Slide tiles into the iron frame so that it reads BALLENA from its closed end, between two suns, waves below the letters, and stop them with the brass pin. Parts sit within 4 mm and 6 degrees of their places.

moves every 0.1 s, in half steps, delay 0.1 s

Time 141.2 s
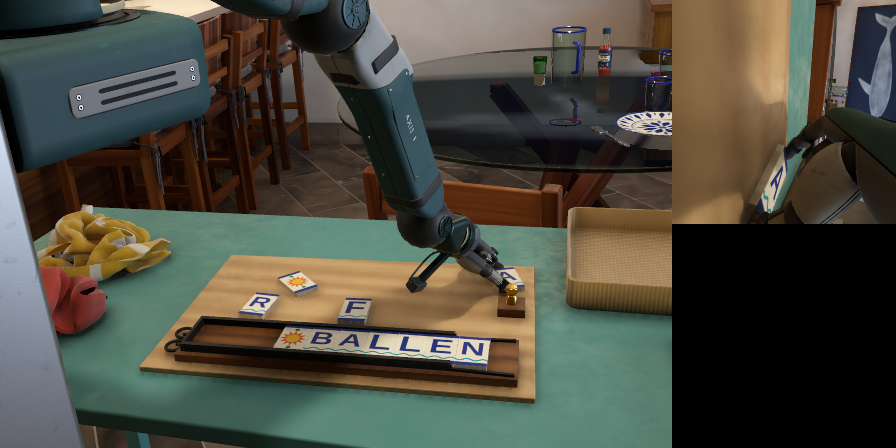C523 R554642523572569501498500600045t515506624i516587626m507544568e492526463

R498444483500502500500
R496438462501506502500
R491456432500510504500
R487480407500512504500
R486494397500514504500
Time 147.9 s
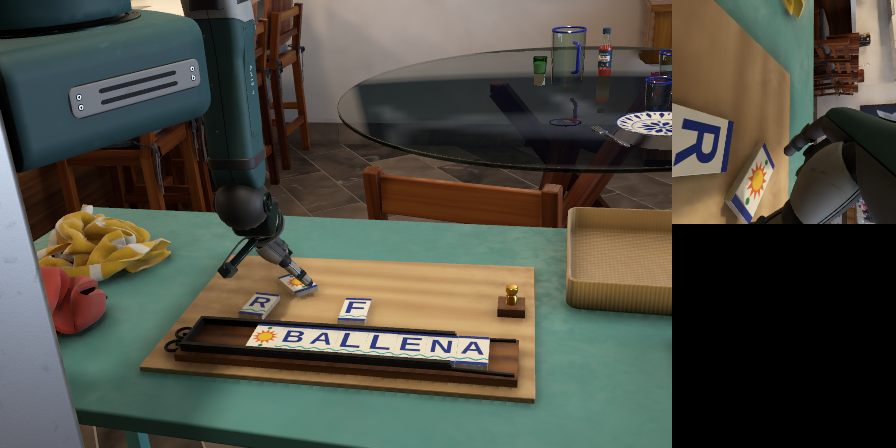C523 R470639531552582524458500591054t515499624i515594625m507544574e456506487

R498514501
R497528499500498500500
R497528499
R498520501
hold
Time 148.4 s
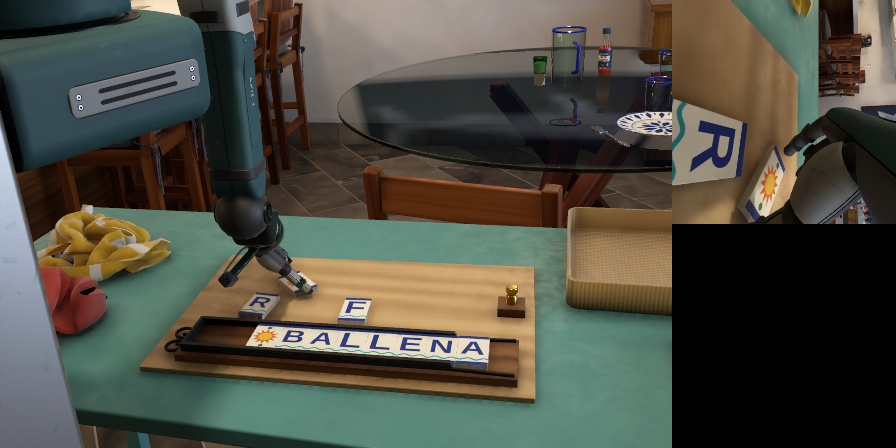C523 R469644532552582524457500590054t515499624i515594625m507544574e455511486

hold
Rt500507500i500494500
Rt500503500i500498500
Rt500506501i500495501m500500498
Rt501506501i501495501m500500497
R502500499500500500500m500500497
Ri501496500m500500497
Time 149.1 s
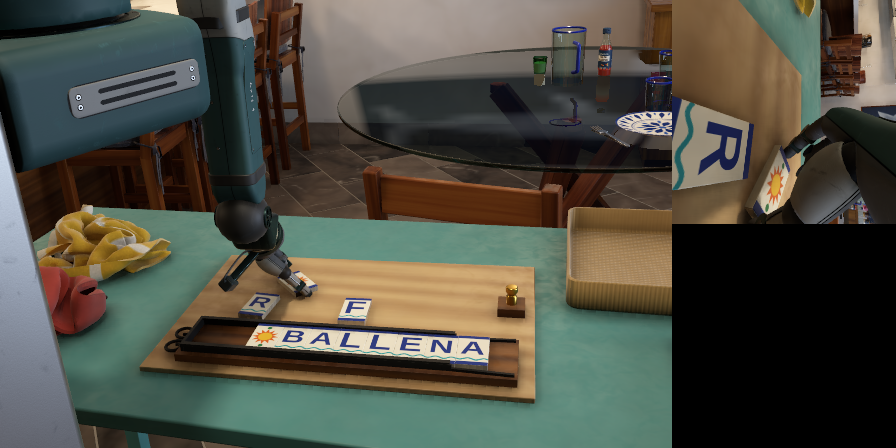C523 R469644532552582525457500590047t515505625i515589626m507544572e455511486

R500498500m500500497
R500480500t500503500m500500497
R504462495
R524450481502506499500m500500498
R547452460502510499500
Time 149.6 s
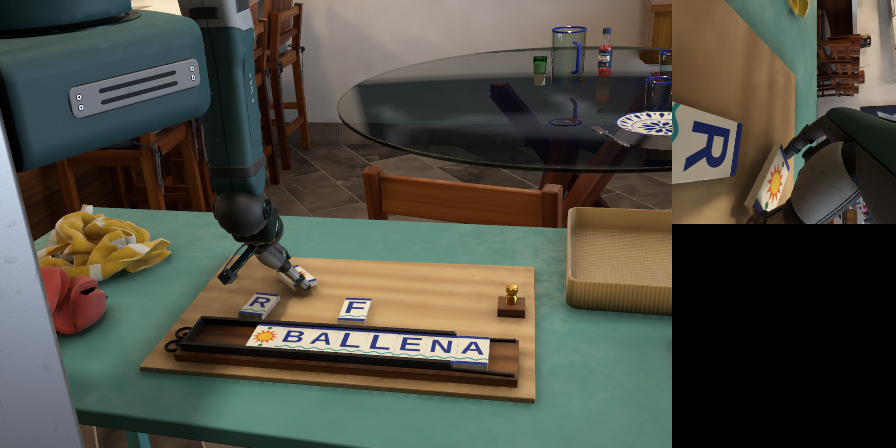C523 R470639531552582524458500591045t515506625i515588626m507544568e457504487

R565470443501516497500
R575490433501518497500
R583500429501522497500
R583500427501522497500
R583500427500522496500
